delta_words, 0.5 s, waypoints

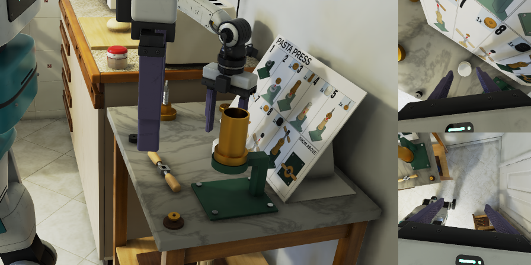R -38 286 599, 0 100 0, 3 0 -100, 128. L 111 591 1173, 0 100 0, 86 0 -52, 72. Base. Camera 658, 4 45 89, 100 -8 0

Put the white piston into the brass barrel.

R right 0 L down 19 near 1 tipaway 0 B500500500
